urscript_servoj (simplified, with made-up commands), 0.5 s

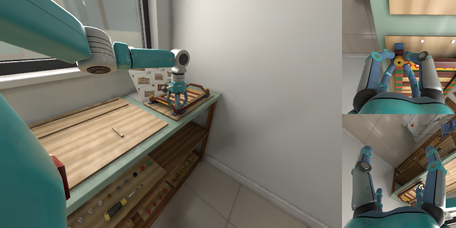R joints 92 30 -51 85 94 -113 -14, 444 -61 394, 0 0 -100, 0 100 0, 126, tips 0 -73 123, 72 0 123, 0 72 123, -72 0 123. L joints 48 44 -42 63 -118 87 155, 544 379 63, -1 0 -100, -72 70 1, 29, tips 0 21 123, 21 0 123, 0 -21 123, -21 0 123. Torso joints 535. Base. Head 42 32. Camera 143 60 331, 63 57 -53, 67 -74 0
right: servoj([1.6144, 0.5191, -0.8925, 1.4860, 1.6437, -1.9687, -0.2473])
right: rq_move(0)
right: set_thumb([0.000, -0.073, 0.123])
right: set_index([0.072, 0.000, 0.123])
right: set_middle([0.000, 0.072, 0.123])
right: set_ring([-0.072, 0.000, 0.123])
left: servoj([0.8461, 0.7608, -0.7277, 1.0938, -2.0551, 1.5255, 2.7023])
left: rq_move(195)
left: set_thumb([0.000, 0.021, 0.123])
left: set_index([0.021, 0.000, 0.123])
left: set_middle([0.000, -0.021, 0.123])
left: set_ring([-0.021, 0.000, 0.123])
set_torso([0.535])
set_base([0.000, 0.000, 0.0000])
set_head([0.7307, 0.5564])

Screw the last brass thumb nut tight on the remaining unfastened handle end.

left: servoj([0.8386, 0.7526, -0.7084, 1.0948, -2.0721, 1.5343, 2.8911])
left: rq_move(216)
left: set_thumb([0.000, 0.016, 0.123])
left: set_index([0.016, 0.000, 0.123])
left: set_middle([0.000, -0.015, 0.123])
left: set_ring([-0.016, 0.000, 0.123])
